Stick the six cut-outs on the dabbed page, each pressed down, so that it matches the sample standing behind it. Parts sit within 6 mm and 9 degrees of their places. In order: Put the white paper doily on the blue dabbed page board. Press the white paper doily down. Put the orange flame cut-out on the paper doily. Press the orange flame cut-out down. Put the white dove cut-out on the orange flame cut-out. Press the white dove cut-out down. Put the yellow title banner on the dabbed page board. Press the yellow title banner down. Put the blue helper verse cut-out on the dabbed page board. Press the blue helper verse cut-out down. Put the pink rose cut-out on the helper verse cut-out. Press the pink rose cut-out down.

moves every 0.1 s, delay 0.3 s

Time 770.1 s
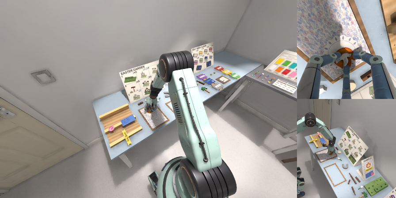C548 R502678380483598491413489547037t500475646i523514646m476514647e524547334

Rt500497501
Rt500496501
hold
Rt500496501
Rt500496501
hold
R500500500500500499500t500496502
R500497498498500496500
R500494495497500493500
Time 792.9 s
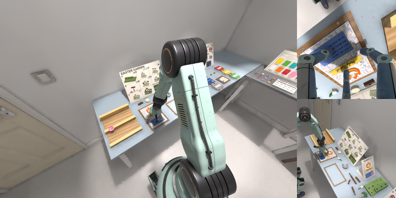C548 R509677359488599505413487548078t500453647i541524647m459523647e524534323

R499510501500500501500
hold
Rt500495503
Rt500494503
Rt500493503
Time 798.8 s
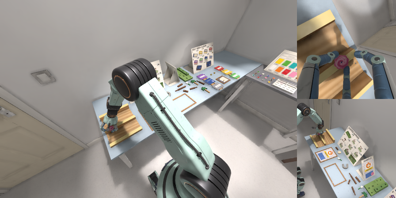C548 R428671331468592480414480547044t500470647i526515646m474516647e489544310

hold
R500498500
R500495500
R500491500
R502489501
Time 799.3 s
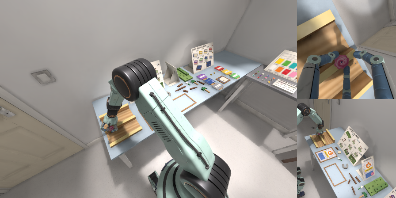C548 R428671331468592480414480547043t500470647i525514646m474516647e489544310

R514489503501500499500
R529490507501500498500
R542492511501501497500
R550495513501501497500
R553498513502501496500
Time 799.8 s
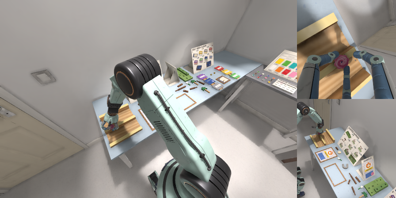C548 R432666332468593481414480547043t500470647i525514646m474516647e492541309

R553499513502501496500
R553500514502501496500
R555501514502501496500
R554503513502501496500
R553503514502501496500
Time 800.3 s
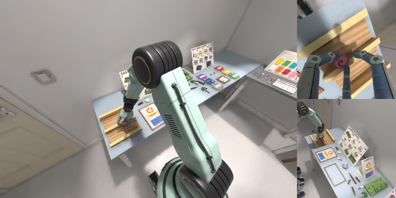C548 R462664340473595485414484549043t500470647i525514646m474516647e507532312

R553504514502501495500
R553505513502501495500
R554506514502501496500
R553508514502501496500
R553510514502501495500
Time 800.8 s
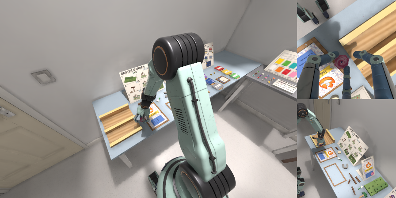C548 R491666347479597489414487550043t500470647i525514646m474516647e520529315

R552512513502501495500
R546515511502501496500
R537517509502501496500
R524516507502501496500
R513514503502501497500
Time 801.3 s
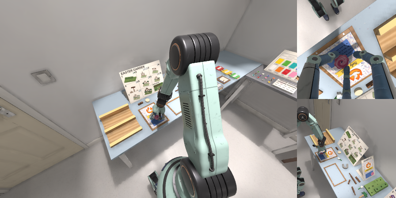C548 R516671354484598492415491551043t500470647i525514646m474516647e529530320

R505509501
R502504500
R500501500
hold
hold
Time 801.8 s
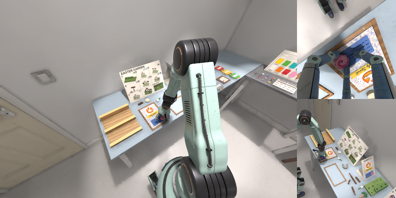C548 R526677356488599494415493552043t500470647i525514646m474516647e533535325

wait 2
R499503501
R499505501500500499500
R499504500t500501500m500499500
Rt500499500i501501500m499501500
Rt500497500i503502500m497502500
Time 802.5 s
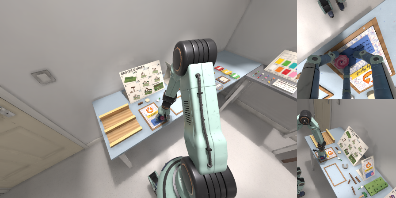C548 R525678356489599495415493552043t500470647i525514646m475515647e533536326

R500502500t500495500i505503500m495503500
hold
Rm495503501
Rt500498500m495503501
Rt500498500m494503502
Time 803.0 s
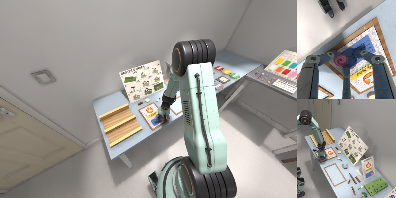C548 R525679356489599495415494552049t500466647i528516646m473516646e533536326

hold
Rm493504502
hold
Rm493504502
R500501501500500500500t500501500m493504502
R499497501502500501500m492504502
R497494504505500501500
R492494512506500501500i501500500m499500500
R487496519506500501500m504497499
R491501514i501501500m505497499
